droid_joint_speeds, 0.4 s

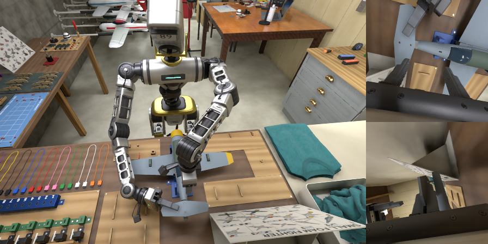R joints 47 15 -44 43 141 -51 -16, 632 -37 109, 42 91 1, 0 1 -100, 3. L joints 102 -2 -110 43 112 -85 -48, 568 15 201, 0 0 -100, -100 0 0, 72. Torso joints 475. Base. Camera 870 -34 851, -69 7 -72, 11 99 0

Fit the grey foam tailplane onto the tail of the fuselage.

[0.00, -0.02, 0.01, -0.04, 0.00, -0.02, -0.03, 1.00, 0.00, 0.00, 0.00, 0.00, 0.00, 0.00, 0.00, 0.35, 0.000, 0.000, 0.000, 0.000]
